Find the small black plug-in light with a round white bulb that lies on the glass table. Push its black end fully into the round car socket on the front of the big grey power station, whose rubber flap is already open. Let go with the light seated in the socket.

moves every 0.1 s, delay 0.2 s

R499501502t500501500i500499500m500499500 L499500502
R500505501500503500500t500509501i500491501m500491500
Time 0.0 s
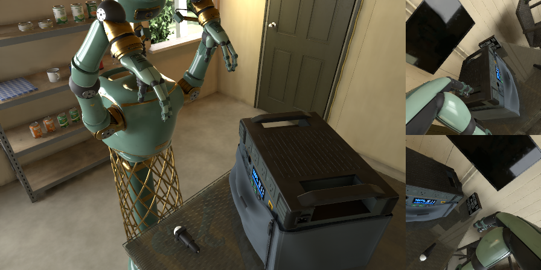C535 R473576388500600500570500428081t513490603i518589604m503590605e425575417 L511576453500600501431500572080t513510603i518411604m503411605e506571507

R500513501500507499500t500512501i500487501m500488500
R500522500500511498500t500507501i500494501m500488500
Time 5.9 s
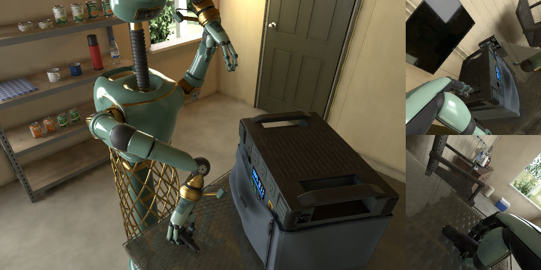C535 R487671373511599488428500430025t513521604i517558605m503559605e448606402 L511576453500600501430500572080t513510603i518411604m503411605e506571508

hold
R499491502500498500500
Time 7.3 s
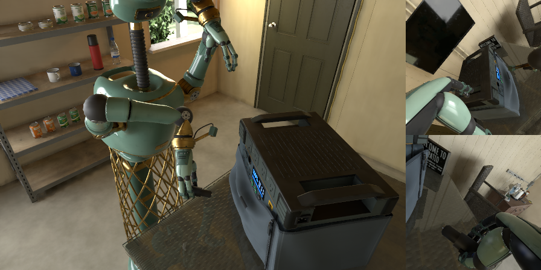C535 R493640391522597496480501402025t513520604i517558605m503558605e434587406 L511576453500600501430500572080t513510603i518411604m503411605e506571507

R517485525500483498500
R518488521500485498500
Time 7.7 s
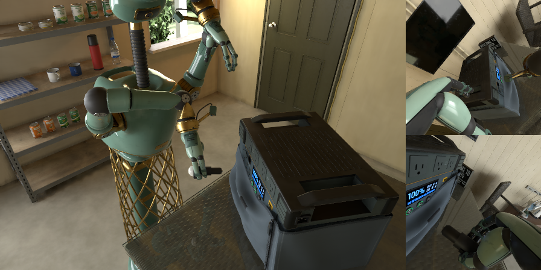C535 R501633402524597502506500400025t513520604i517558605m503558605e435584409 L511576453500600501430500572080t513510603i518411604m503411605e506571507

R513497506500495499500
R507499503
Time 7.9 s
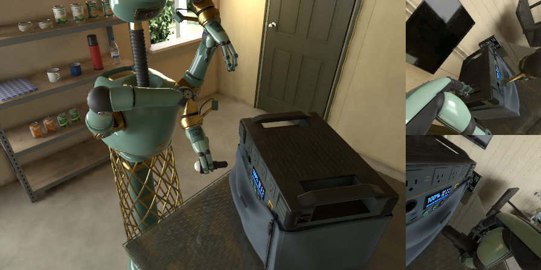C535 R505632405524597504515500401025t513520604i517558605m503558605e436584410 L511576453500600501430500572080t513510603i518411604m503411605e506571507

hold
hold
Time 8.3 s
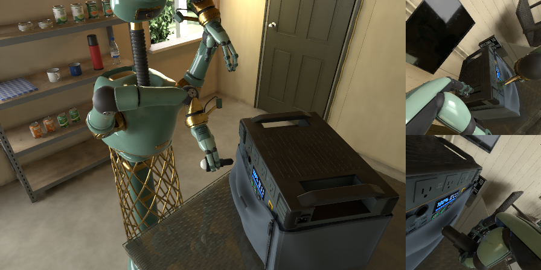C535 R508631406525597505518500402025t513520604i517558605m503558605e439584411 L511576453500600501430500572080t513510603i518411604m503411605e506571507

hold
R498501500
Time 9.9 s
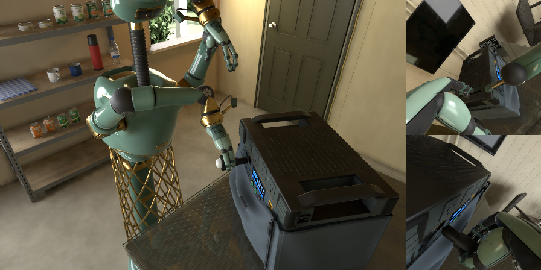C535 R519632408525597505517500402025t513520604i517558605m503558605e449587416 L511576453500600501430500572080t513510603i518411604m503411605e506571507

R502501501
hold
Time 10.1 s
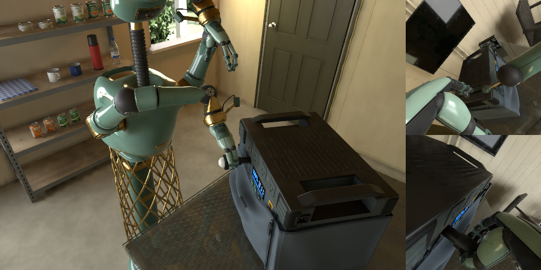C535 R521631409525597505517500402025t513520604i517558605m503558605e451588417 L511576453500600501430500572080t513510603i518411604m503411605e506571508

hold
R499499501t501517496i500489497
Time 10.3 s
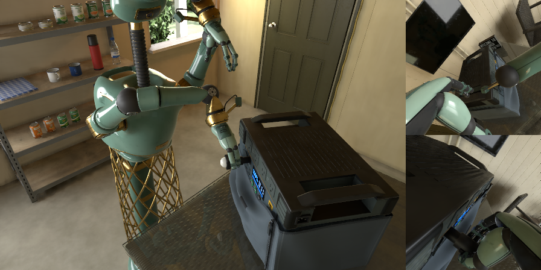C535 R522632409525597505517500402025t513520604i517558605m503558605e451588417 L511576453500600501430500572080t513510603i518411604m503411605e506571507

Rt502527491i500482494m501491497
R501500501t503532488i500479492m501489496
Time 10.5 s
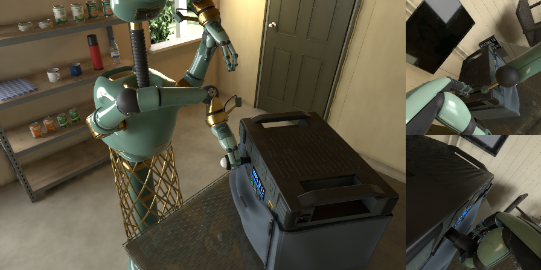C535 R522632409526597505517500402025t512520604i517558605m503558605e451588417 L511576453500600501430500572080t513510603i518411604m503411605e506571507

R502500501t503532487i499477491m500488495
R503500502t504532487
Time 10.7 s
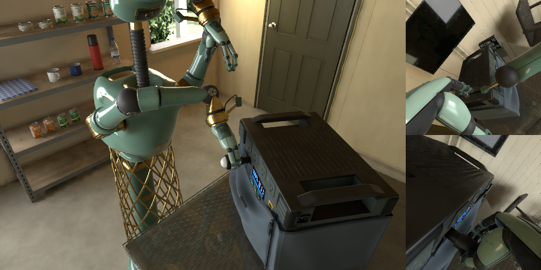C535 R523631409526597505517500402024t512521604i518557605m504558605e452588418 L511576453500600501431500572080t513510603i518411604m503411605e506571507

R505500503
R506500504
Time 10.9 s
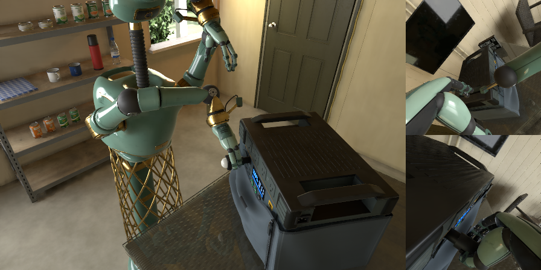C535 R523631409526597505517500402024t511521604i518557605m503558605e452589418 L510576453501600501431500572080t513510603i518411604m503411605e506571507

R508501505
R509501504 L502501502
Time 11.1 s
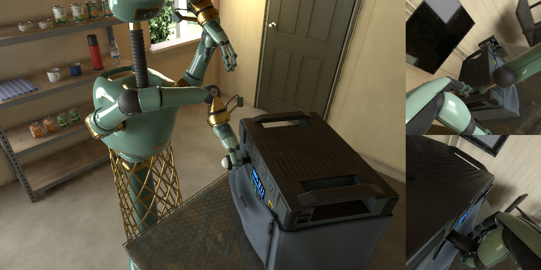C535 R524631409526597505517500401024t510521604i517557605m503558605e453589419 L510576453501600501431500572080t513510603i518411604m503411605e506571507

R508501504
R509501505t507533486m501488496
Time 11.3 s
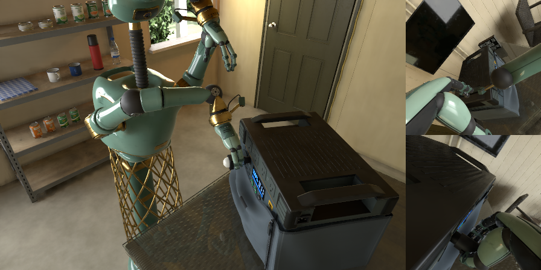C535 R525631409525597505517500401024t510521604i517557605m503558605e454590419 L510576453501600501430500572080t513510603i518411604m503411605e506571507

R511501506
R513501506
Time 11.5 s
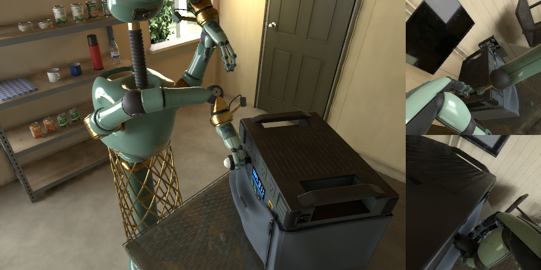C535 R525631409526597505517500401024t509521604i517557605m502558605e456590420 L509576452501600501431500572080t513510603i518411604m503411605e507571507

R515501506
R514501506t510532486
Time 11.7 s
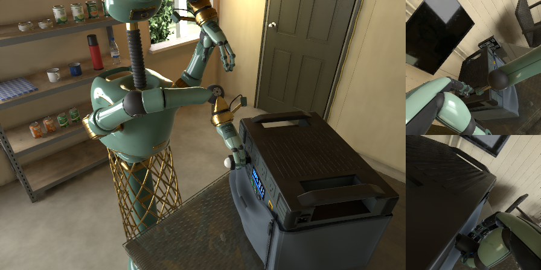C535 R526631409525597505517500401024t509521604i517557605m502558605e457591422 L509576452501600501431500572080t513510603i518411604m503411605e507572508

hold
R506501504500499499500
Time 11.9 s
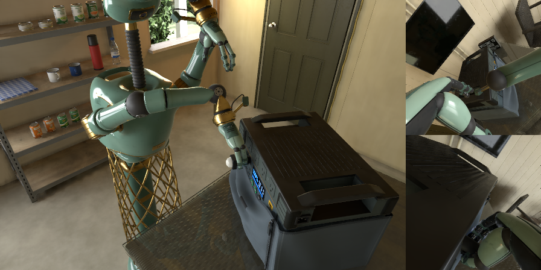C535 R528631410525597505517500401024t509521604i517557605m502558605e459593423 L509576453501600501430500572080t513510603i518411604m503411605e507572508

Rt506533486i500478492
hold
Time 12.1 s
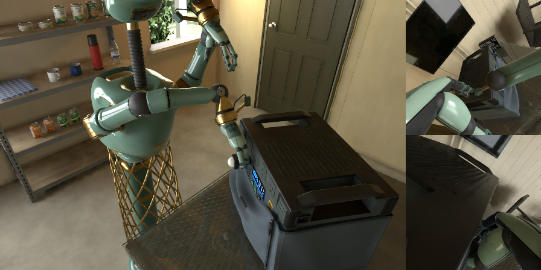C535 R529631410525597504517500401024t510521604i517557605m502558605e460593424 L510576453500600501430500572080t513510603i518411604m503411605e508572508

R504501503t504525491i500483494m501491497
R501500502t502509498i501494498m500497499
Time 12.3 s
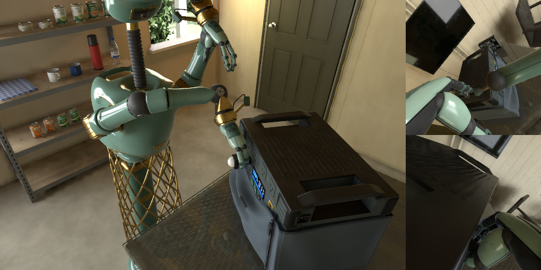C535 R528631410526596504517500401024t510521604i516557605m502558605e459593423 L510576453501600501430500572080t513510603i518411604m503411605e507572508

R498500501t501499500i500501500m500501500
R498499501t501498500i500502500m500502500
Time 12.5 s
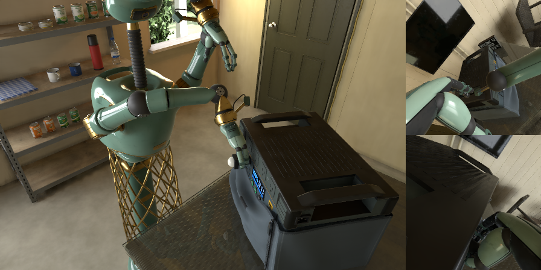C535 R528631410526596504517500401024t509521604i516557605m502558605e459593423 L510576453501600501430500572080t513510603i518411604m503411605e507572508

R497497501t501497500i500503500m500503500
R493494500t501496500i500503500m500504500
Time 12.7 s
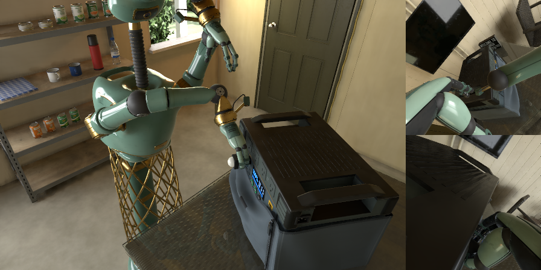C535 R529631410526596505517500402027t509519604i516559605m502560605e458592422 L511576453500600501430500572080t513510603i518411604m503411605e507572508

R488489498t502489500i501511500m500511500
R479486497t502486500i501513500m501513500
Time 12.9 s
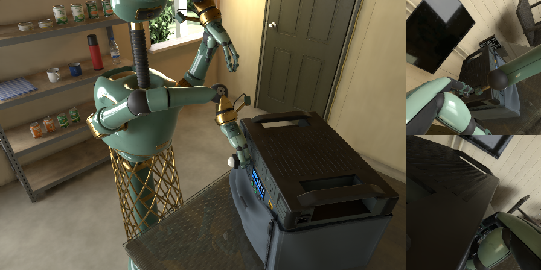C535 R529631410526596505518500402031t510518604i516561605m502561605e457591421 L512576453500600501430500572080t513510603i518411604m503411605e506571507

R471486495
R463487494
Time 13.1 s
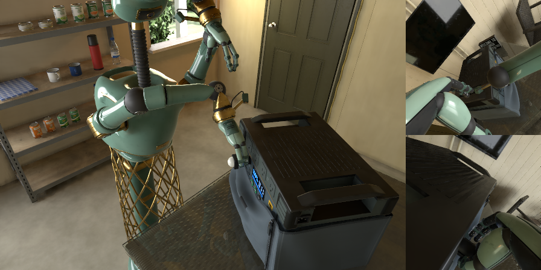C535 R526628410526596505518500402043t511512604i517567605m502568605e455589420 L511576453500600501431500572080t513510603i518411604m503411605e506571507

R459489494t501498500
R460492494 L500500501
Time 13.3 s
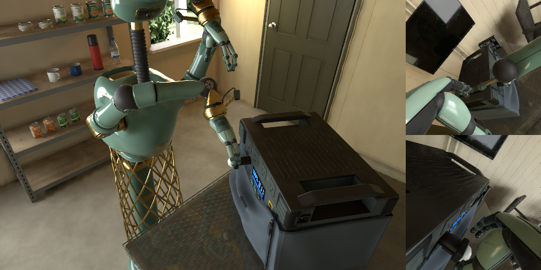C535 R519625408527596505518500402056t512505604i517573605m503574605e449586418 L510576453500600501431500572080t513510603i518411604m503411605e506571507

R464495495
R470497496
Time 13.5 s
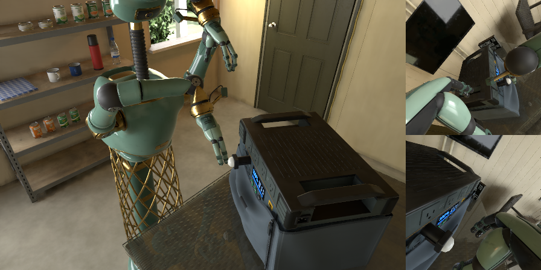C535 R510623407527596505518500402058t512504604i517574605m503575605e441583414 L510576453500600501431500572080t513510603i518411604m503411605e506571507

R478499497
R488500499
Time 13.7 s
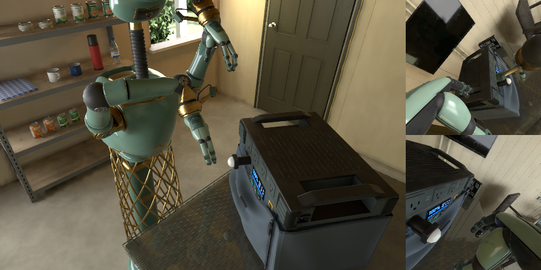C535 R503622405527596505518500402058t513504604i517574605m503575605e434582411 L511576453500600501431500572080t513510603i518411604m503411605e506571507

hold
hold
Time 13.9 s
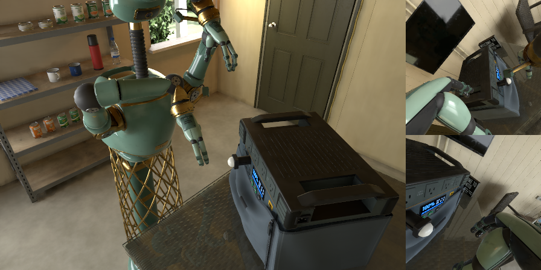C535 R499621404527596505518500402058t513504604i517574605m503575605e429581409 L511576453500600501431500572080t513510603i518411604m503411605e506571507

hold
hold
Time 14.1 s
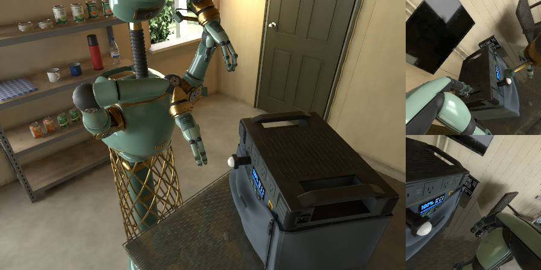C535 R498621404526596505518500402058t513504604i517574605m503575605e428581409 L511576453500600501430500572080t513510603i518411604m503411605e506571507

hold
R498499501
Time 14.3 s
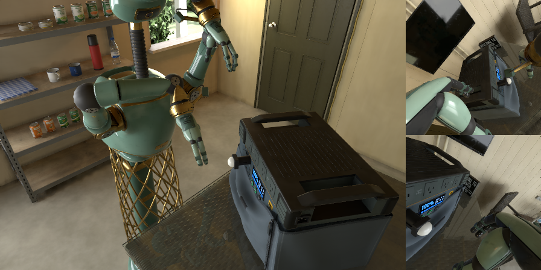C535 R499622404526596505518500402058t513504604i517574605m503575605e429581409 L511576453500600501430500572080t513510603i518411604m503411605e506571507

hold
R499500501
hold
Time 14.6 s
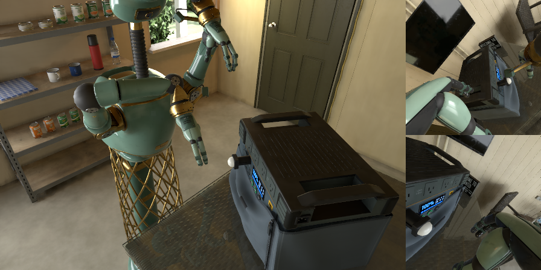C535 R499621405526596505518500402058t513504604i517574605m503575605e429581409 L511576453500600501430500572080t513510603i518411604m503411605e506571507

hold
hold
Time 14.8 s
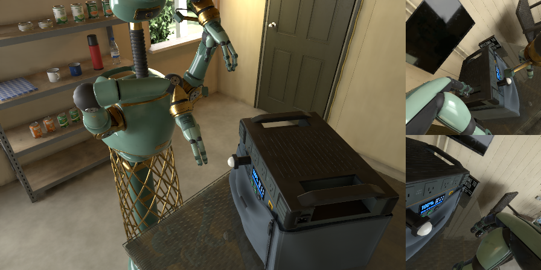C535 R498621405526596505518500402058t513504604i517574605m503575605e429581409 L511576453500600501430500572080t513510603i518411604m503411605e506571507

hold
hold
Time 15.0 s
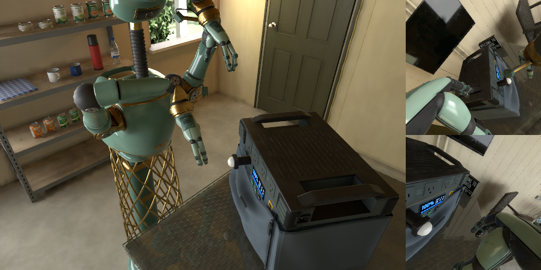C535 R499621405526596505518500402058t513504604i517574605m503575605e429581409 L511576453500600501430500572080t513510603i518411604m503411605e506571507

hold
hold
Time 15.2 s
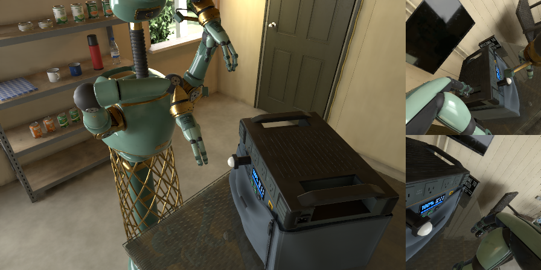C535 R499621405526596505518500402058t513504604i517574605m503575605e429581409 L511576453500600501430500572080t513510603i518411604m503411605e506571507

hold
hold
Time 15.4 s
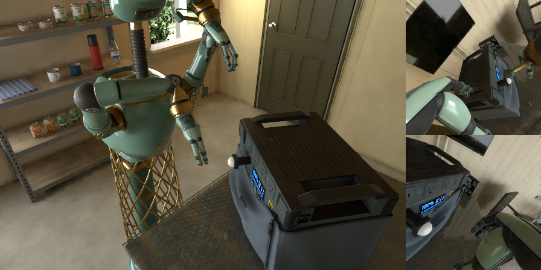C535 R499621405526596505518500402058t513504604i517574605m503575605e429581409 L511576453500600501430500572080t513510603i518411604m503411605e506571507

done
